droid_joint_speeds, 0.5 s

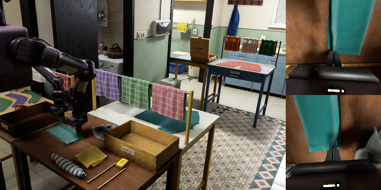R joints 68 3 -122 63 -50 -6 69, 437 -22 43, -1 0 -100, 100 -9 -1, 2. L joints 70 28 -123 71 -45 -5 41, 464 205 43, 0 0 -100, -100 9 0, 2. Torso joints 934. Base. Camera -465 -1200 839, 75 57 -34, 61 -79 3

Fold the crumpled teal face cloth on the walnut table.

[-0.06, -0.05, -0.02, -0.15, 0.04, 0.03, -0.05, 1.00, -0.06, -0.07, 0.00, -0.15, 0.04, 0.05, -0.05, 1.00, 0.000, 0.000, 0.000, 0.000]
